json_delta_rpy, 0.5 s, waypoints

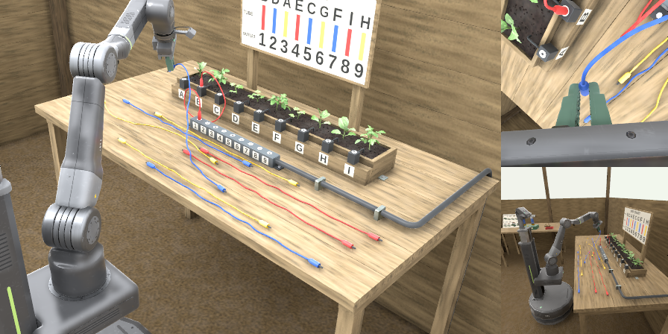R 651 319 184, 31 22 -93, -68 -63 -38, 11. Base. Camera -504 -1163 866, 63 59 -50, 70 -71 4

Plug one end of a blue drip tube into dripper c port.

{"arm": {"position": {"x": 79.0, "y": -86.7, "z": 15.6}, "rotation": {"roll": -28.3, "pitch": -13.6, "yaw": 28.6}, "grip": 0.00}, "base": {"forward": 0.0, "left": -0.1, "turn_left": 0.0}}
